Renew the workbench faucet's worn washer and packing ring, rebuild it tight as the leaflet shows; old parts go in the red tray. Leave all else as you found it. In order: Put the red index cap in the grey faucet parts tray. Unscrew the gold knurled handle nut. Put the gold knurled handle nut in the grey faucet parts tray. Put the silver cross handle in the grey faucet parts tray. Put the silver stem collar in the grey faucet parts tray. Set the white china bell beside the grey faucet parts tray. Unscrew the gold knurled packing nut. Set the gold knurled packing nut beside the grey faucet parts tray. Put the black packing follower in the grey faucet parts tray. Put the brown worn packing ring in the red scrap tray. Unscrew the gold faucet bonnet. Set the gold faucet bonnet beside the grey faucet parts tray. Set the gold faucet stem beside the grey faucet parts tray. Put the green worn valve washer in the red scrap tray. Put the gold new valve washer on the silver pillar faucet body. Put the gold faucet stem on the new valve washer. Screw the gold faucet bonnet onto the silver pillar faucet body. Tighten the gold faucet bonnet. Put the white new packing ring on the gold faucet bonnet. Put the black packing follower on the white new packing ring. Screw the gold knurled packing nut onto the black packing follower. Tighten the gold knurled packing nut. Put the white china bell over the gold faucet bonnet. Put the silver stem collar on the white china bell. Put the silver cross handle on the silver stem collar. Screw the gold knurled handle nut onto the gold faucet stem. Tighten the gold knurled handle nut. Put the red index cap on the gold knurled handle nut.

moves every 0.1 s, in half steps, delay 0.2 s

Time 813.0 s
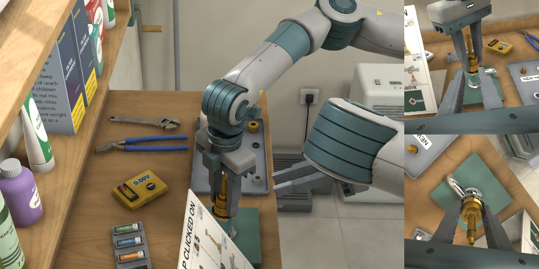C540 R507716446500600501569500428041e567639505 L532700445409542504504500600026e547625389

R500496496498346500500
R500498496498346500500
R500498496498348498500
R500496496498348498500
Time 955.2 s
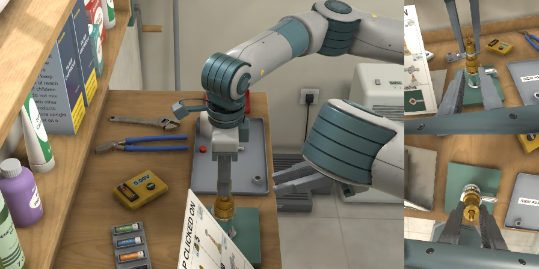C540 R506703446500600500504500600029e566643506 L532700444409542504504500600026e547625389

R504512500
R504512500
R502510500
hold
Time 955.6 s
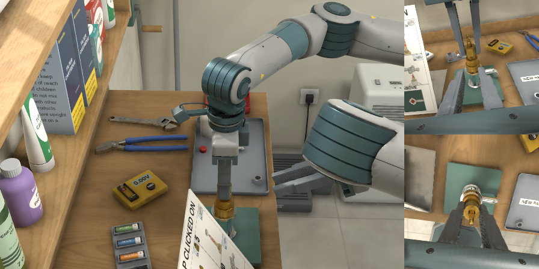C540 R506705446500600500504500600029e566645507 L532700444409542504504500600026e547625389

hold
hold
R502500500500544500500
R502500500500588500500e500490494
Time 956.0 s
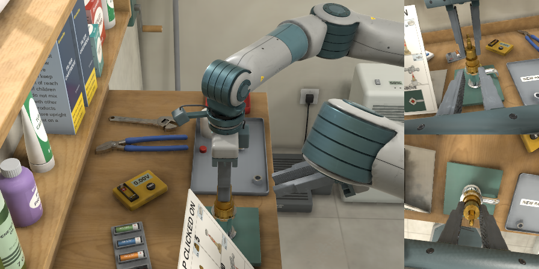C540 R506706446500600500504500600029e566646507 L532700444409542504504500600026e547625389

R502500502500622500500
R502500500500636500500
R502500500500640500500
R502500500500642500500
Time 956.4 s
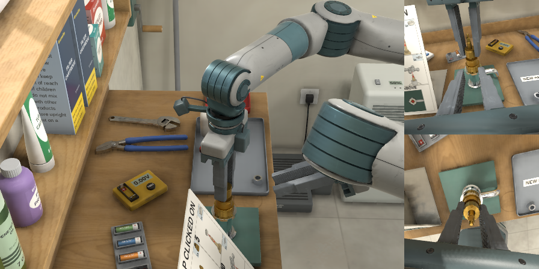C540 R506706446500600500548500588029e566644507 L532700444409542504504500600026e547625389

R502500500500642500500
R502500500500644500500
R502500500500644500500
R502500500500644500500
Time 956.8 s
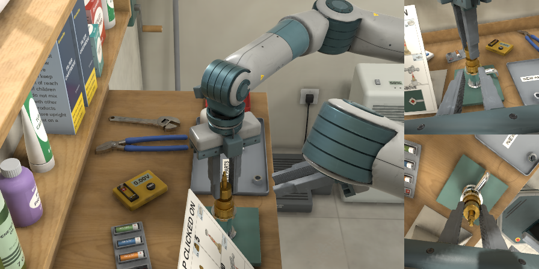C540 R506706446500600500596500529029e566642507 L532700444409542504504500600026e547625389

R502500500500644500500
R502500500500644500500
R502500500500644500500
R502500500502642500500
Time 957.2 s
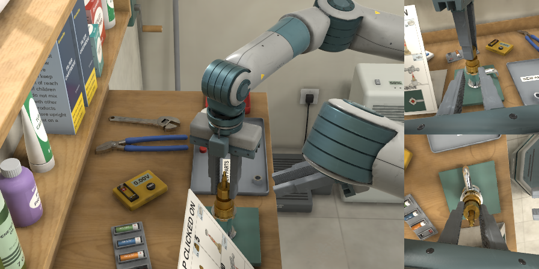C540 R507706446500600500588500452029e566641507 L532700444409542504504500600026e547625389

R502500500502642500500
R502500500502642500500e503484490
R502500500500644500500
R502500500502644500500
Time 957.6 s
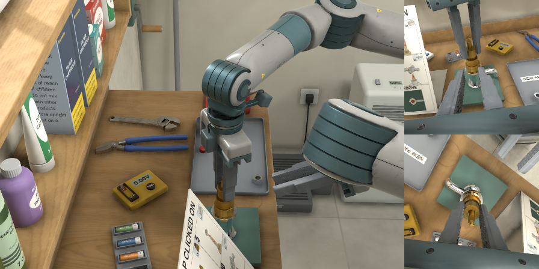C540 R507706446500600500529500404029e567639507 L532700444409542504504500600026e547625389

R500500500502644500500
R500500500502644500500
R500500500500644500500
R500500500500642500500
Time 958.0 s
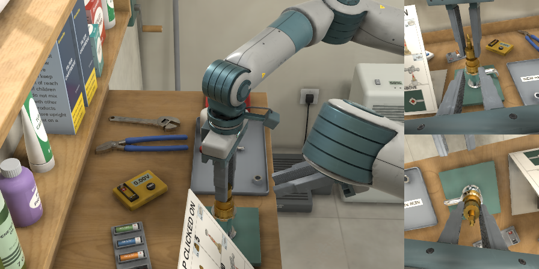C540 R507706446500600500452500412029e567636506 L532700444409542504504500600026e547625389

R500500500500642500500
R502500502500642500500
R502500502500644500500e503478484
R502500502500636500500
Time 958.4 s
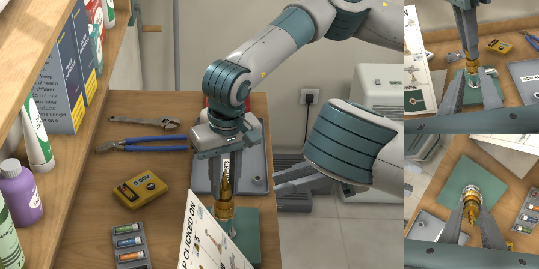C540 R507706446500600500404500472029e568633505 L532700444409542504504500600026e547625389

R502498502500600500500
R502498502500558500500
hold
hold
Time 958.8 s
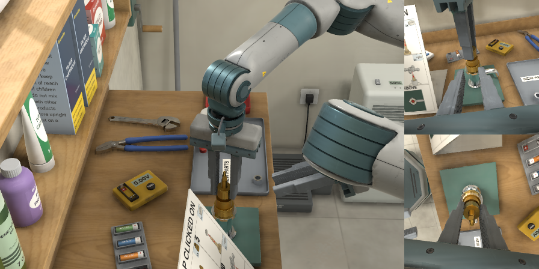C540 R506706446500600500407500537029e569629504 L532700444409542504504500600026e547625389

hold
hold
R502500502500500500510
R502500502500500500509
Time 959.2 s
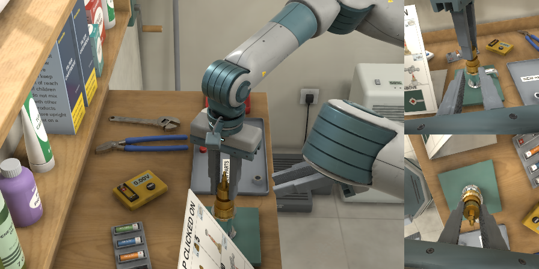C540 R506706446500600500410500544029e569628503 L532700444409542504504500600026e547625389

R502498500
hold
R504496498500490500500
R504498498500452500500
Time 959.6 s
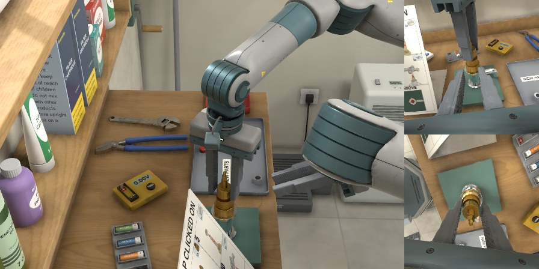C540 R506707446500600500410500544038e569628503 L532700444409542504504500600026e547625389

R504498500500410500500
R502500502500376500500
R502498502500360500500
R502498500500352500500
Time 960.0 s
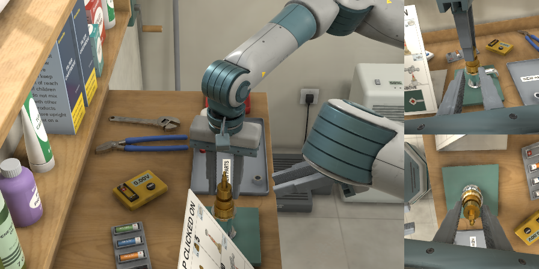C540 R507707446500600500401500516038e569629504 L532700444409542504504500600026e547625389

R504498500500350500500
R502498500500350500500
R502498500500350500500
R502498498500350500500
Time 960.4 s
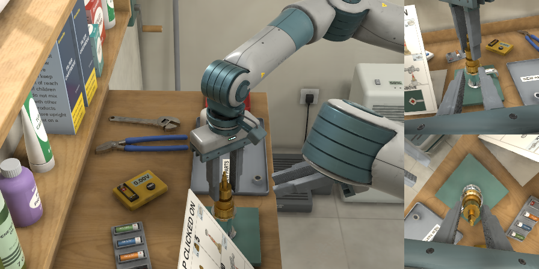C540 R506706446500600500420500440038e568633505 L532700444409542504504500600026e547625389

R502498500500350500500
R502498500500350500500
R502498500500350500500
R502498500500350500500
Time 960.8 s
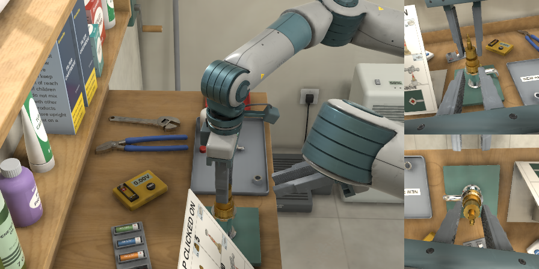C540 R506706446500600500489500401038e567637506 L532700444409542504504500600026e547625389

R502498500498350500500
R504500500500350500500
R504500500500350500500
R502498500500350500500
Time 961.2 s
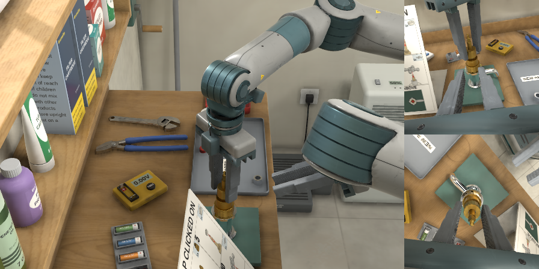C540 R506706446500600500566500425038e566640506 L532700444409542504504500600026e547625389

R502498500500350500500e498510498
R502498500500350500500
R504498500500350500500
R504498500500348498500
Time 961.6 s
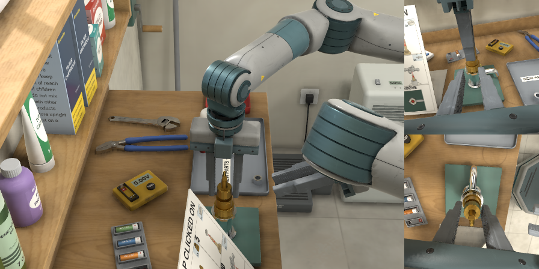C540 R506707446500600500600500498038e566642507 L532700444409542504504500600026e547625389

R502498500500348498500
R502498500500350500500
R502498500500350500500
R504498500500350500500
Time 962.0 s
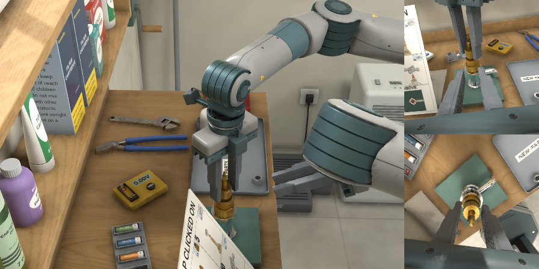C540 R506707446500600500569500572038e566644507 L532700444409542504504500600026e547625389

R502498500500350500500
R502498500500350500500
R502498500500358500500
R502498500500396500500
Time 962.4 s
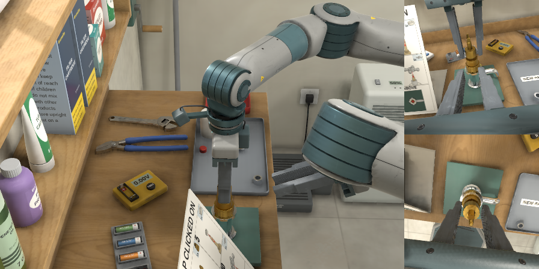C540 R506707446500600500494500600038e566645507 L532700444409542504504500600026e547625389

R502498500500440500500
hold
R502498500500490500462
hold
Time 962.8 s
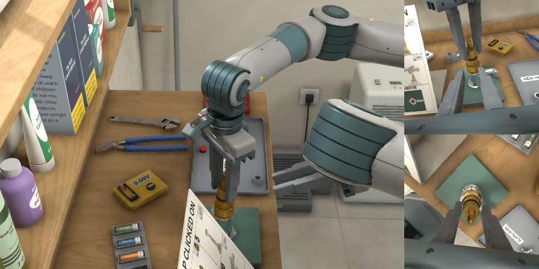C540 R506707446500600500443500582038e565647507 L532700444409542504504500600026e547625389

hold
hold
R502498502500508500500
R502498502500548500500
R502498502502592500500
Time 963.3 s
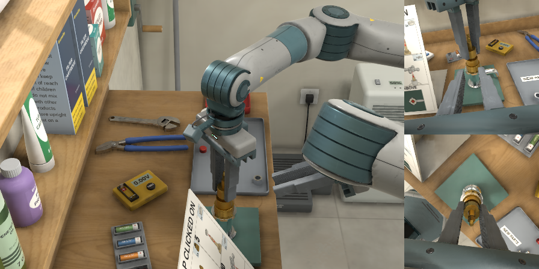C540 R506707446500600500441500581029e565647507 L532700444409542504504500600026e547625389

R502498500502626500500
R502498500502644500500
R502498500502650500500
R502498500502652500500e502486494
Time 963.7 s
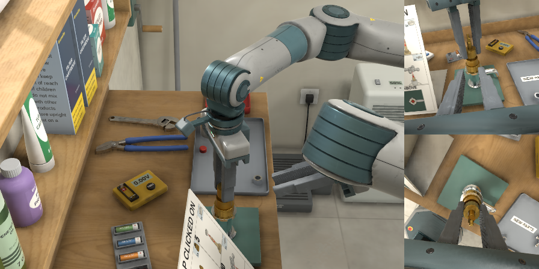C540 R506707446500600500475500597029e565646507 L532700444409542504504500600026e547625389

R502498500502652500500
R502498500502652500500
R502498500502652500500
R502498500502652500500
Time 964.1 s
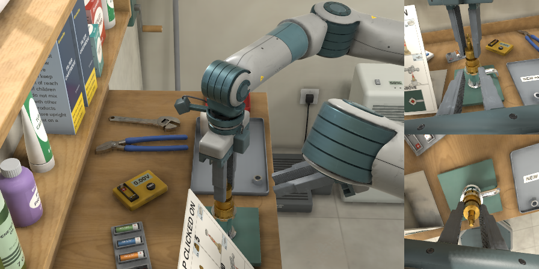C540 R506707446500600500555500584029e566644507 L532700444409542504504500600026e547625389

R502498500502652500500
R502498500500652500500
R502498500500652500500
R502498500500652500500
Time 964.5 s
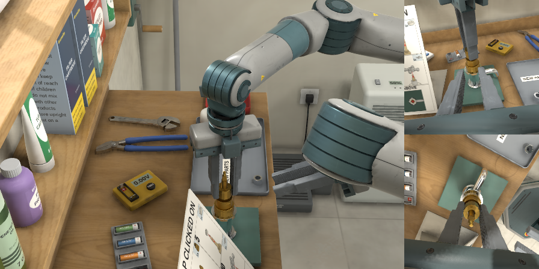C540 R507707446500600500599500516029e566643507 L532700444409542504504500600026e547625389

R502498500500652500500
R502498500500652500500
R502498500500652500500e499486488
R502498500500652500500
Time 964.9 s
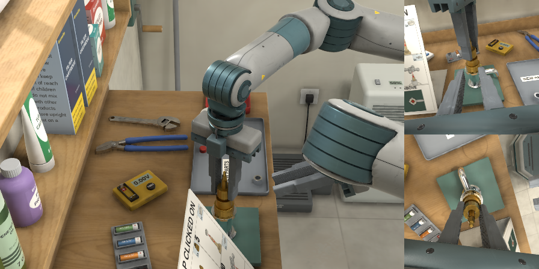C540 R507707446500600500578500437029e566641507 L532700444409542504504500600026e547625389

R500498500500652500500
R500498500500654500500
R500498500500654500500
R500498500500652500500
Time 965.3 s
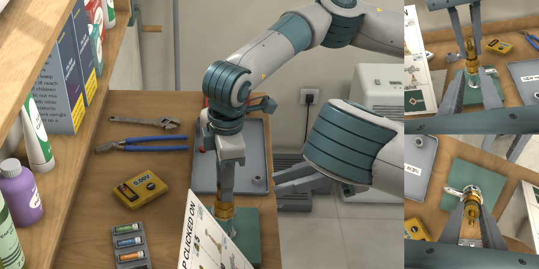C540 R507707446500600500506500400029e567638507 L532700444409542504504500600026e547625389

R500498500500652500500e503480486
R502498502500652500500
R502498502500652500500
R502498502500652500500
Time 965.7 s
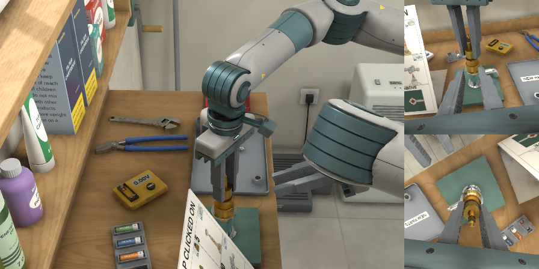C540 R507707446500600500430500429029e567635506 L532700444409542504504500600026e547625389

R502498502500652500500
R502498502500646500500
R502498502500606500500
R502498502500562500500
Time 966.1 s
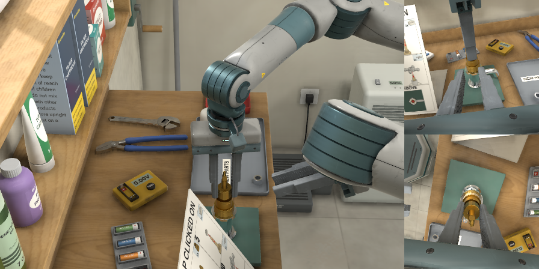C540 R507707446500600500400500504029e568631504 L532700444409542504504500600026e547625389

hold
hold
hold
hold
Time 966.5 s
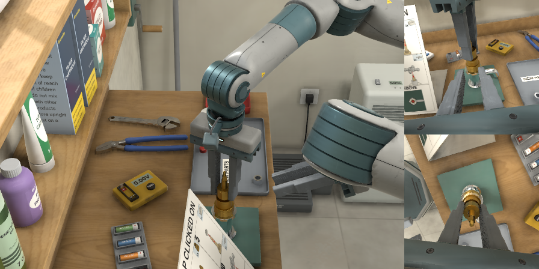C540 R506707446500600500412500548029e569629503 L532700444409542504504500600026e547625389

R502498502500500500510
R502498502500500500509
hold
hold
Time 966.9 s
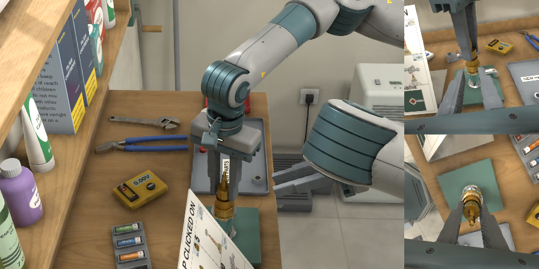C540 R506707446500600500413500550039e569629503 L532700444409542504504500600026e547625389

R504498498500492500500
R504498498500452500500
R502498500500408500500
R502498500500374500500
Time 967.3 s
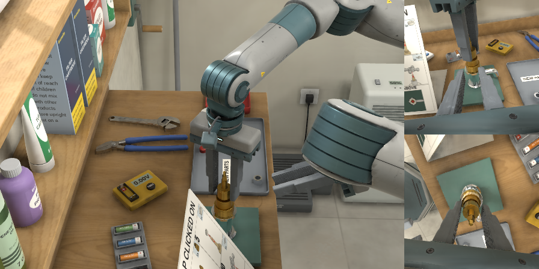C540 R506707446500600500413500549038e569629503 L532700444409542504504500600026e547625389

R502498500500358500500
R502500500500352500500
R502498500500348500500
R502498500500348500500
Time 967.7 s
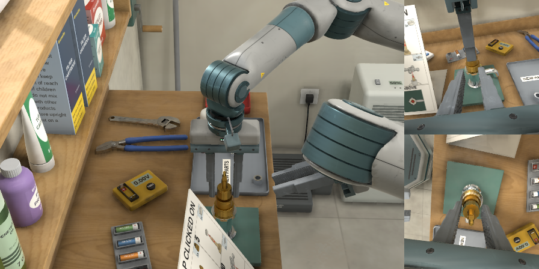C540 R506707446500600500400500493038e568632504 L532700444409542504504500600026e547625389

R504498500500348500500
R504498500500348500500
R502498500498348500500
R502500500498348500500
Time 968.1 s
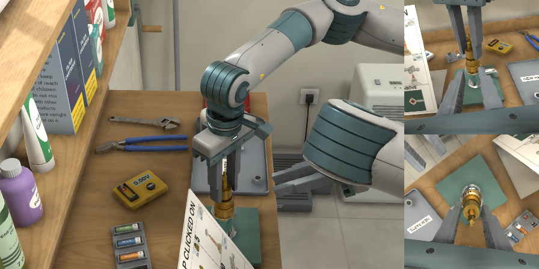C540 R506707446500600500438501422038e567636505 L532700444409542504504500600026e547625389

R502498500498348500500
R502498500500348500500
R502498500500348500500e496514496
R504498500500348500500
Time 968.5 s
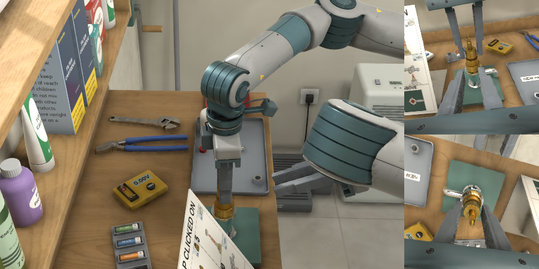C540 R506707446500600500516500401038e567639506 L532700444409542504504500600026e547625389

R502498500500348500500
R502498500500348500500
R502498500500348500500
R502498500500348500500
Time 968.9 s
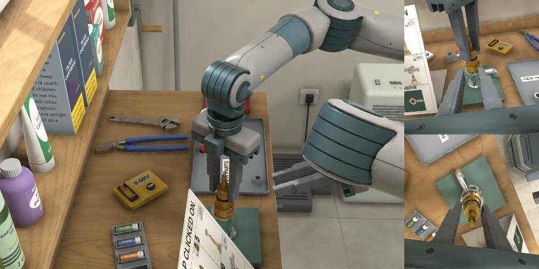C540 R506707446500600500584500446038e566641507 L532700444409542504504500600026e547625389

R504498500500348500500
R504498500500348500500
R502498500500348500500
R502498500500348500500
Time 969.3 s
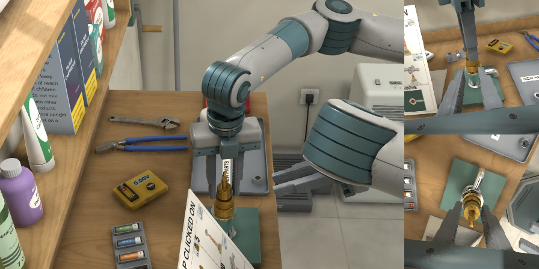C540 R506707446500600500596500526038e566643507 L532700444409542504504500600026e547625389

R502498500500348498500
R502498500500348498500
R504500500500348500500
R502498498500348500500
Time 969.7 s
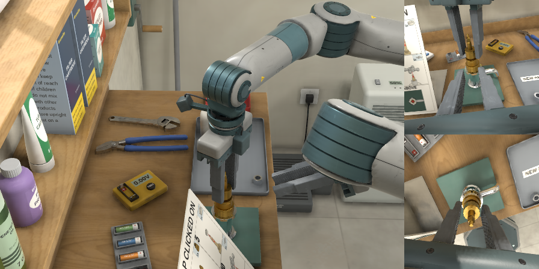C540 R506707446500600500545500589038e566645507 L532700444409542504504500600026e547625389

R502498500500356500500
R502498500500394500500
hold
R504498500500474500500
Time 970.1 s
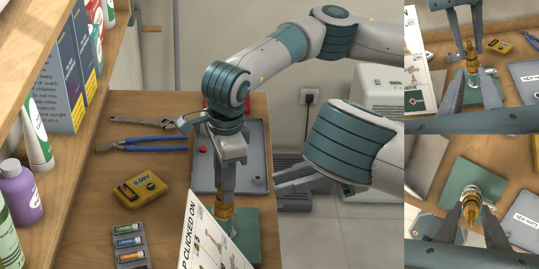C540 R506707446500600500465500594038e565647507 L532700444409542504504500600026e547625389

R504498500500490500462
hold
hold
hold
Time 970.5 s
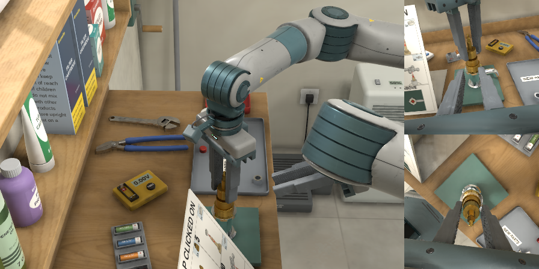C540 R507707446500600500441500581029e565647507 L532700444409542504504500600026e547625389

R502498500500508500500
R502498500500548500500
R502498500500592500500
R502498500502626500500
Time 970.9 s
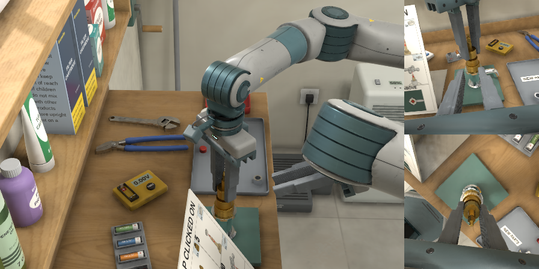C540 R507707446500600500443500582029e565647507 L532700444409542504504500600026e547625389

R502498500502642500500e502488494
R502498500502648500500
R502498500502652502500
R502498500502652502500
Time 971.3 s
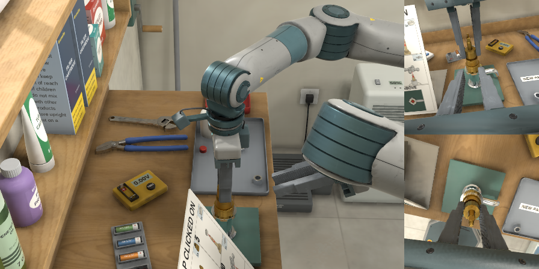C540 R507707446501600500505500600029e565646507 L532700444409542504504500600026e547625389

R502498500502652502500
R502498500500652500500
R502498500500652500500
R502498500500652500500
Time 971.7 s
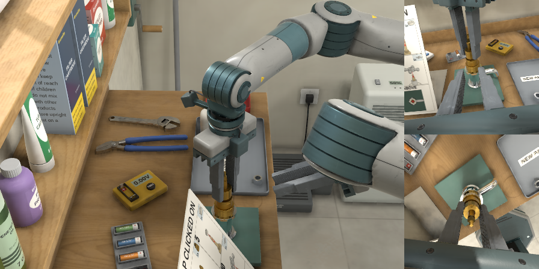C540 R507707446500600500578500563029e566644507 L532700444409542504504500600026e547625389

R502498500500652500500
R502498500500652500500
R502498500500654500500
R502498500500654500500
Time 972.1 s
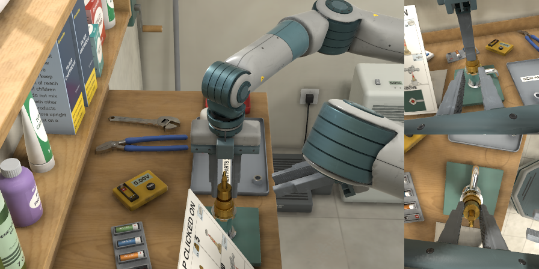C540 R507707446500600500599500485029e566643507 L532700444409542504504500600026e547625389

R502498500500652500500e502484494
R502498500500652500500
R502498500500652500500
R502498500500652500500
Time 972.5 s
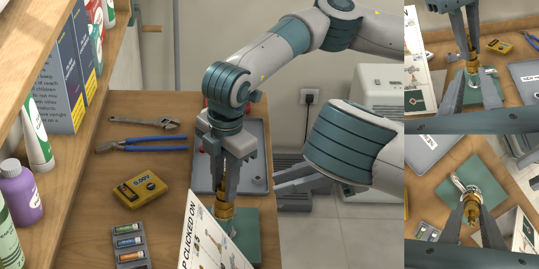C540 R507707446500600500555500416029e566641507 L532700444409542504504500600026e547625389

R502498500500652500500
R502498500500652500500
R502498500500652500500
R502498500500652500500
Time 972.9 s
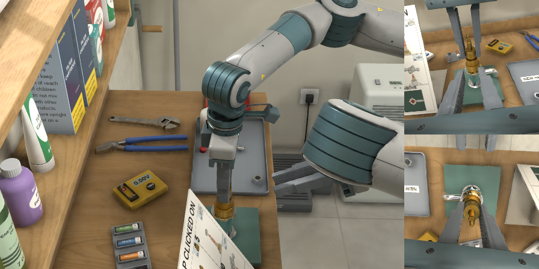C540 R507707446500600500475500403029e567638506 L532700444409542504504500600026e547625389

R502498500500652500500
R502498500502652500500
R502498500502652500500e503478482
R502498500502652500500
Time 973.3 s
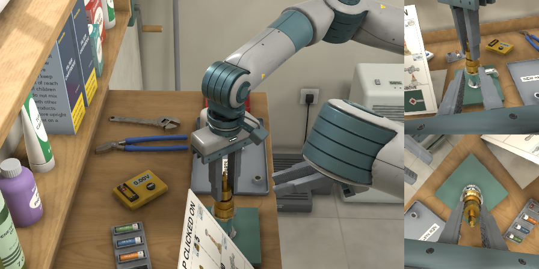C540 R507707446500600500411500454029e568635506 L532700444409542504504500600026e547625389

R502498500500646500500
R502498502500606500500
R502498502500562500500
hold
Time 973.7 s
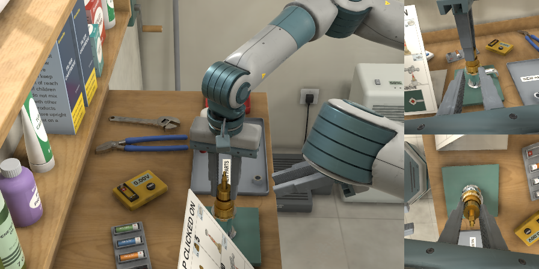C540 R507707446500600500406500533029e569631504 L532700444409542504504500600026e547625389

hold
hold
hold
R502498500500500500510
